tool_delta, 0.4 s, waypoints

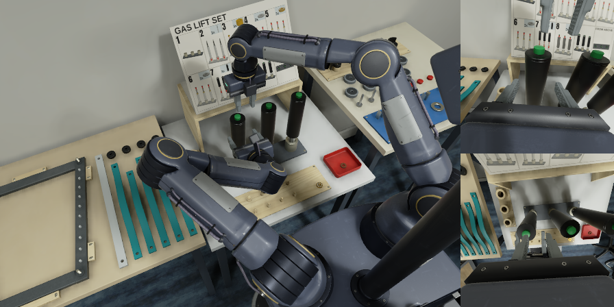R 8 716 705, 0 100 0, 92 0 40, 35. L -3 819 663, -33 30 90, 94 0 35, 75. Base. Camera 1051, -4 81 59, 100 5 0

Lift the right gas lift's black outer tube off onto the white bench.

R500646497500500500500 L494634479482500505500 B500500500
